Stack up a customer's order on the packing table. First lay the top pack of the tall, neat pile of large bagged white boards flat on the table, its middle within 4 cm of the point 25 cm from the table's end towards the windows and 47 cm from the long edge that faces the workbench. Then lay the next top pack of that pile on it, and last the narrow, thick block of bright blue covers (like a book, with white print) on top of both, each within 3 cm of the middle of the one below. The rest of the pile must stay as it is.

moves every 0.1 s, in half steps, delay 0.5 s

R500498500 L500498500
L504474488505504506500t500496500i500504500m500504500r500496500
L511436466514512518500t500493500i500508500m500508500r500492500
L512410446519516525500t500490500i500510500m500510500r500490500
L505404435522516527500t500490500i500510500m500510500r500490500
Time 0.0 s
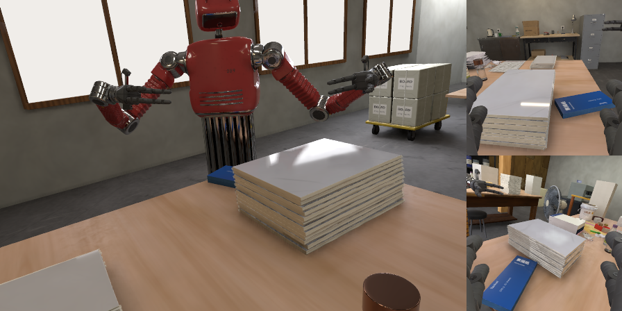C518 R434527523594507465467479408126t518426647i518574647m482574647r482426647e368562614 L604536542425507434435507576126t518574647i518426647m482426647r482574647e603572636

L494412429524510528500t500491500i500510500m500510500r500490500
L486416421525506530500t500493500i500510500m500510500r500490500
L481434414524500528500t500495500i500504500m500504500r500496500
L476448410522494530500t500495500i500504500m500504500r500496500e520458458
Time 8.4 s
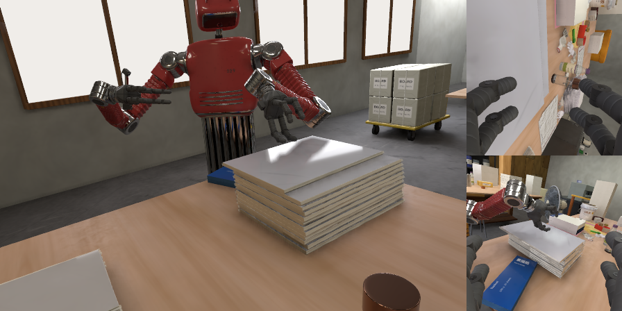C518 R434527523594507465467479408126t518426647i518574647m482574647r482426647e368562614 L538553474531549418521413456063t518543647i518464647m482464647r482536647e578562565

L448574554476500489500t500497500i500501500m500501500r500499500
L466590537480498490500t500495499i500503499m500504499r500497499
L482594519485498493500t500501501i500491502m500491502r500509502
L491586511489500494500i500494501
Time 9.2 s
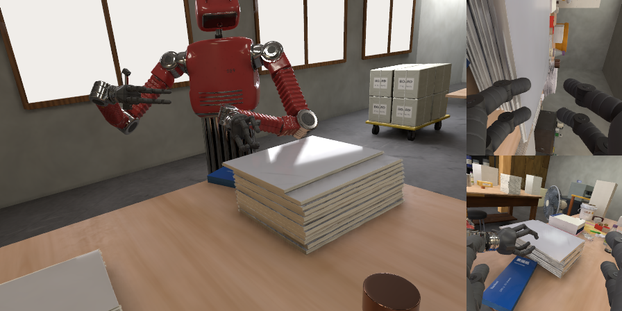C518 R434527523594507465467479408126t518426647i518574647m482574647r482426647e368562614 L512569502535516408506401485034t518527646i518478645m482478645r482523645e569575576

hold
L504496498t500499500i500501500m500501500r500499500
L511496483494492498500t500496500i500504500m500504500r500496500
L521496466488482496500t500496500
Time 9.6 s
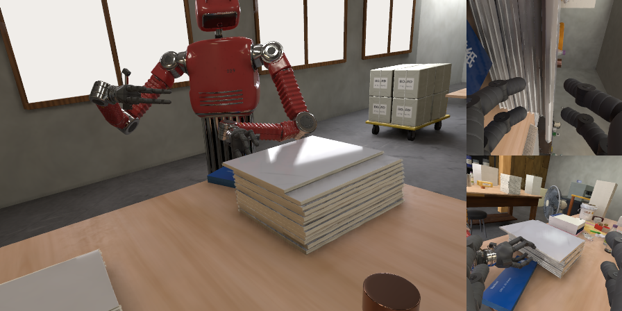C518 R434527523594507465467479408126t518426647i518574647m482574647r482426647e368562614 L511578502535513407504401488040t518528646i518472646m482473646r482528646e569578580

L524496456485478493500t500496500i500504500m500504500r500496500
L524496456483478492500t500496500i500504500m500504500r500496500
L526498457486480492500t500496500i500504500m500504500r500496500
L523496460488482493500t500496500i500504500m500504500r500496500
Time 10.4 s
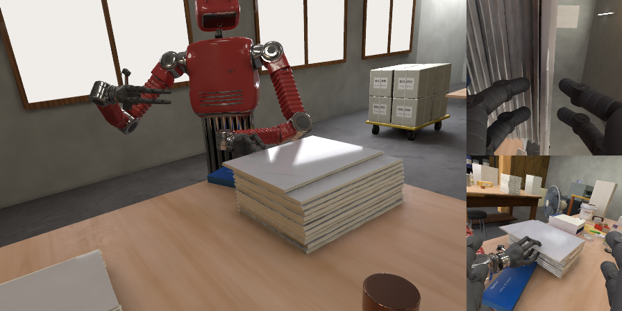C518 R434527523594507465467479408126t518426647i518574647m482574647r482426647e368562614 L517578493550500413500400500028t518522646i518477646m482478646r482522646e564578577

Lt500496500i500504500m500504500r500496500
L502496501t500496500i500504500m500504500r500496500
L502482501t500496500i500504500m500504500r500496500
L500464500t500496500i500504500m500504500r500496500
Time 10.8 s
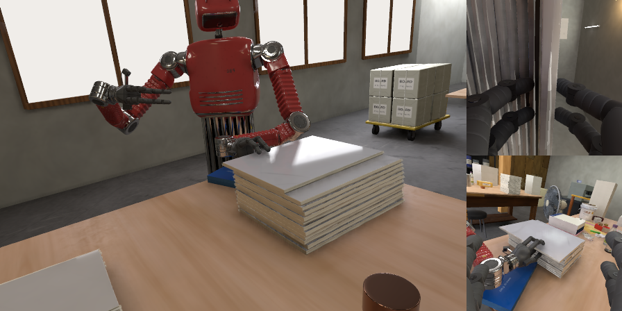C518 R434527523594507465467479408126t518426647i518574647m482574647r482426647e368562614 L520577488556494417497400505019t518517646i518482646m482482646r482518646e560577574

L502444497t500496500i500501500m500499500r500496500
L504430495t500501500i500500499m500500499r500496500e503490490
L506420492t500501500i500501499r500495500e498496493
L507418491m500502499r500495500
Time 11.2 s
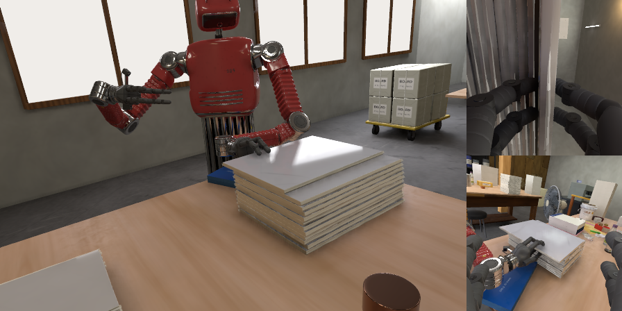C518 R434527523594507465467479408126t518426647i518574647m482574647r482426647e368562614 L520577488555494417497400505010t518512646i518486646m482486646r482513646e560577574

L509424489t500499500r500499500
L509432492t500489495i500519492m500518493r500485492
L505456496t500479489i500533483m500533483r500471481
R500498503 Lt500473483i500542473m500542474r500462471
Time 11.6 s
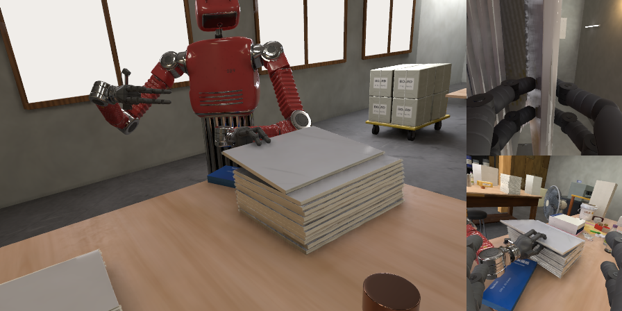C518 R434527523594507465467479408126t518426647i518574647m482574647r482426647e368562614 L520566487555495417497400504011t518510647i518483648m482483647r482509647e561575573

Lt500474484i500541475m500540475r500462472
Lm500539476
L499488502498502496500
L490466500505512494500
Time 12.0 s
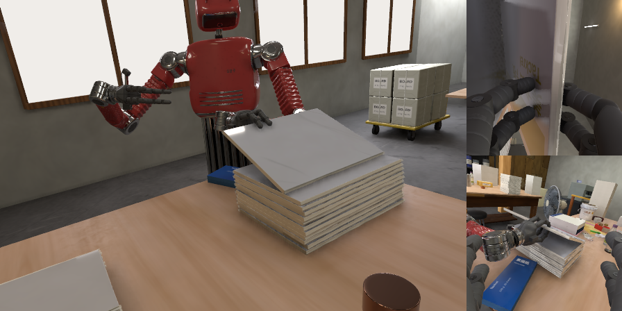C518 R434527523594507465467479408126t518426647i518574647m482574647r482426647e368562614 L522552485555495417498400504010t518509646i518483647m482483647r482508647e561573569

L480442497512524494500
L462434493516532492500
L445444490516534492500
L430454486516534489500
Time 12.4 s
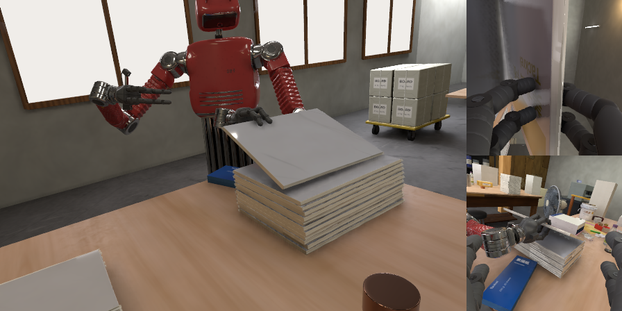C518 R434527523594507465467479408126t518426647i518574647m482574647r482426647e368563614 L522552485556496417498400504008t519507645i518483646m482484646r482508646e561572569

L419460483516534489500
L415470479513536490500
L412480477509536492500
L411492474508536493500
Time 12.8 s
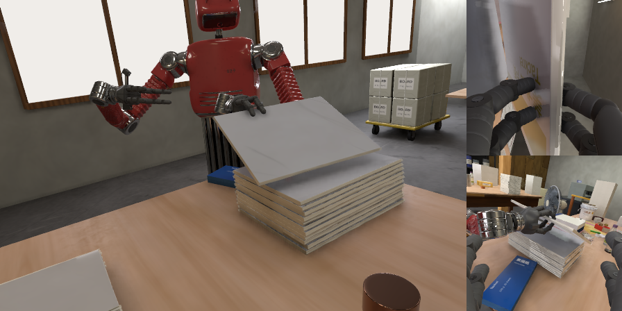C518 R434527523594507465467479408126t518426647i518574647m482574647r482426647e368562614 L516542483540504409496400494008t519507645i518483646m482485646r482508646e563569566

L411500474506538495500
L414510471504540498500
L418518469503538500500
L422526467502538501500
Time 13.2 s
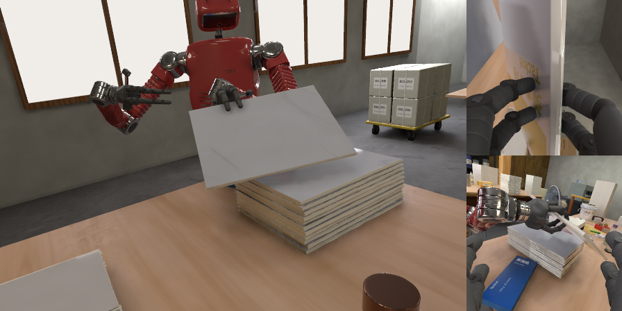C518 R434527523594507465467479408126t518426647i518574647m482574647r482426647e368563614 L498537479517515403489402483008t519507645i518483646m482485646r482508646e559564560

L422530467502538504500
L426536468501538506500
L432540470501538506500
L438546472502538504500
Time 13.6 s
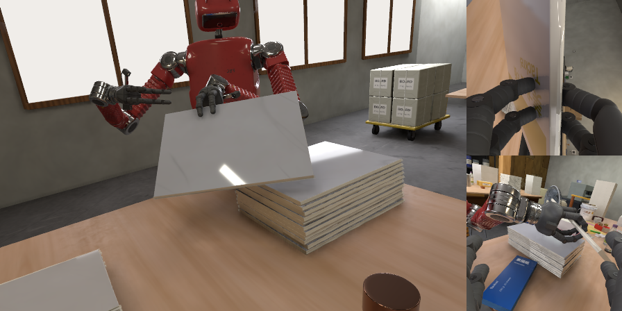C518 R434527523594507465467479408126t518426647i518574647m482574647r482426647e368563614 L479538472491521403484403481008t519507645i518483647m482485646r482508646e555561556

L447550474504538505500
L459556478504538505500
L469560484502538504500
L483560489503532502500
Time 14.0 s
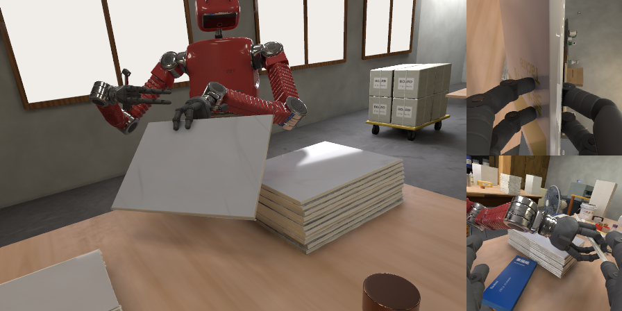C518 R434527523594507465467479408126t518426647i518574647m482574647r482426647e368563614 L463546465465524410482403481008t519507645i518483646m482485646r482508646e553558554

L494556495502526501500
L506548502500516500500
L514538511500506497500
L518534516502500497500
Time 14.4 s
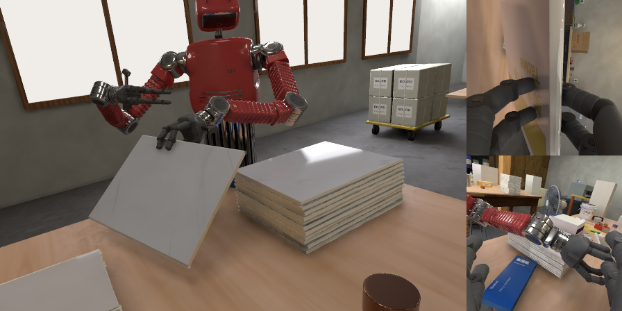C518 R434527523594507465467479408126t518426647i518574647m482574647r482426647e368562614 L451558460440526424481404481008t519507645i518483646m482485646r482508646e553553551

L519538518504498498500t500482490i500532483m500531484r500470481
L521540519505500496500t500494497i500512496m500511496r500489496
L521544522505500494500t500501500i500499500m500501500r500501501e516518515
L522546520506500492500m500500499r500502501e515518514
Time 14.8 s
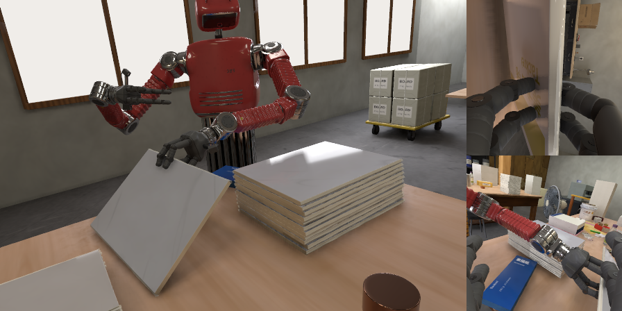C518 R434527523594507465467479408126t518426647i518574647m482574647r482426647e368562614 L449570459429528435479404482007t519507645i518484646m482485646r482507646e556546547

L523554523506500492500t500502500i500500499e513516513
L521554519506500492500t500502500i500501499m500501499r500502500e511510509
L517554518509500492500t500504500i500499499m500500499r500504500e505508506
L513550513509500492500t500509501i500496499m500496499r500509500
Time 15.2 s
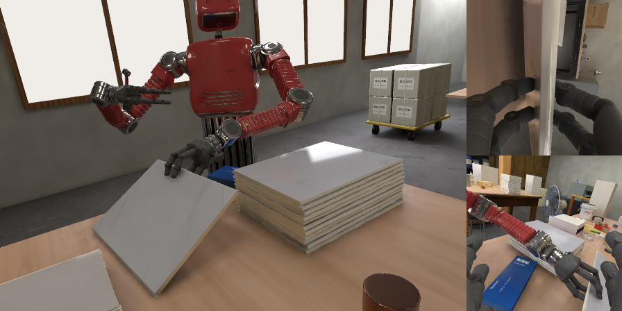C518 R434527523594507465467479408126t518426647i518574647m482574647r482426647e368563614 L453579463430533436476405478007t518507645i518483647m482483647r482506646e559549549

L510540510505500494500t500513501i500492499m500492499r500514500
L507522508502500497500t500514502i500489499m500489499r500516501
Lt500513501i500487499m500487499r500515501
Lt500512500i500487498m500486498r500514500
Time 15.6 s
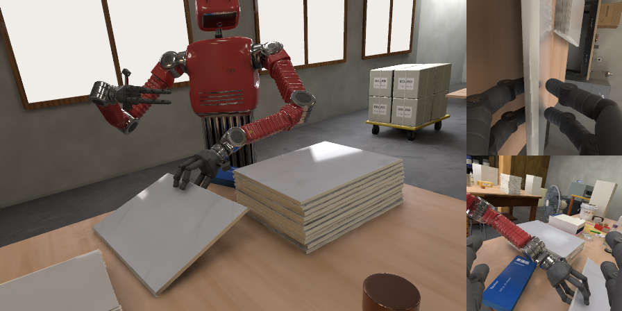C518 R434527523594507465467479408126t518426647i518574647m482574647r482426647e368562614 L457591467432539438471408474013t518509645i518480647m482480647r482508646e562552552

Lt500512500i500487498m500486498r500513500
Lt500509500i500489498m500489498
Lm500491499
L503504502m500494500
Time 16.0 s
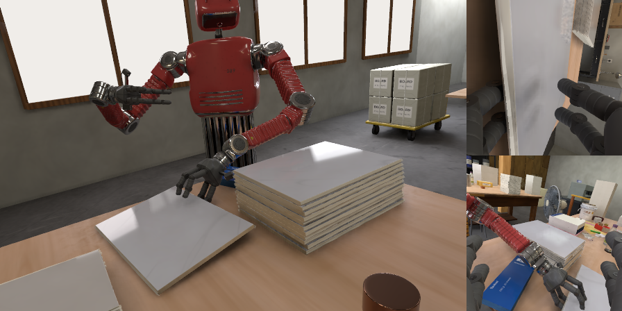C518 R434527523594507465467479408126t518426647i518574647m482574647r482426647e369562614 L459599468434544439467410470040t518523646i518467647m482467647r482523647e562554553

L503506502504500495500i500496500
L502508504514500485500i500498500m500497500
L505510504522500474500i500498501
L511508509526500470500i500499501m500498501
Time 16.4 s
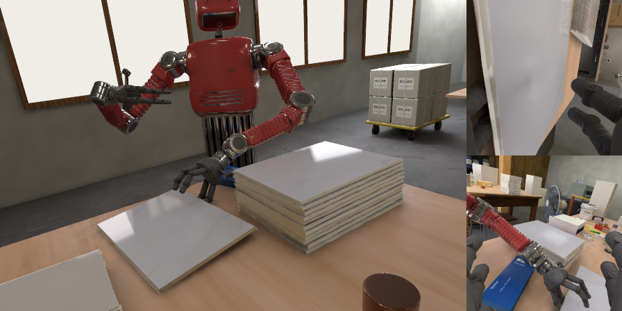C518 R434527523594507465467479408126t518426647i518574647m482574647r482426647e369562614 L459597468433544439468410471066t518537647i518455645m482455645r482537647e562553552

L519506515526498470500m500498501
L526504525521500476500i500499501m500498501
L531502532518500481500
L539500535511500489500
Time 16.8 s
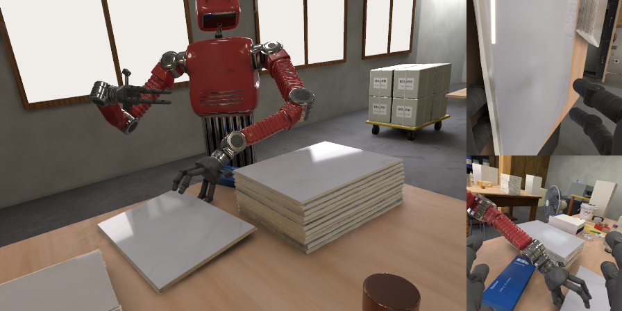C518 R434527523594507465467479408126t518426647i518574647m482574647r482426647e369562614 L459598468436551442462414466067t518538647i518454645m482454646r482538647e561550550

L535496533504498495500t500504500i500494500m500492500r500504500
L527490524494492505500t500507500i500490500m500488500r500508500
L518482516485486513500t500510500i500485499m500483499r500511500
L513472510478482516500t500511500i500482499m500480499r500512500
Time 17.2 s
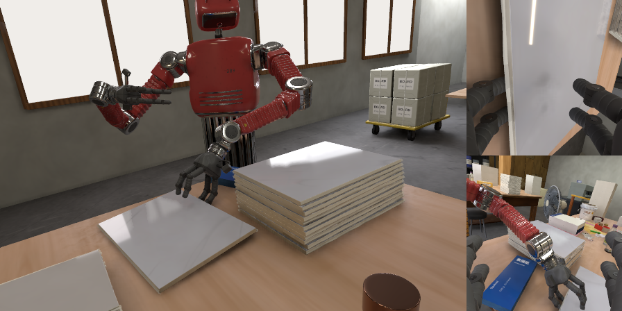C518 R434527523594507465467479408126t518426647i518574647m482574647r482426647e369562614 L463600472448571452448429453064t518538647i518457646m482458646r482538647e559538544

L512462507474478518500t500511500i500480498m500478498r500512500
L514452505471476518500t500511500i500484498m500478496r500511499
L516446505469476517500t500512500i500493500m500480495r500511499e522558540
L519438508468476515500t500512500i500497501m500492499r500511500
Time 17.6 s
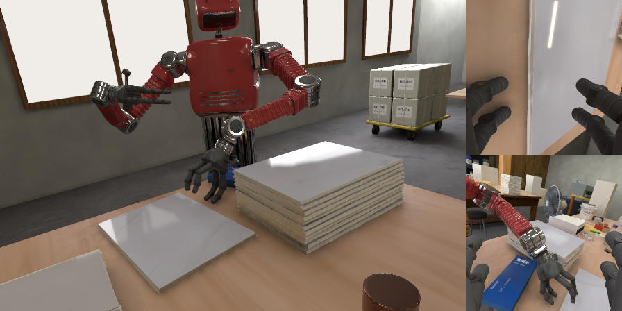C518 R434527523594507465467479408126t518426647i518574647m482574647r482426647e369562614 L469599477451572450449430450074t518543647i518452647m482453647r482542647e567537545

L522436507469476514500t500510500i500498501m500502502r500510500
L524430506467476513500t500505500i500500501m500508504
L525430507469476511500i500502501m500508503
L529426508468474508500
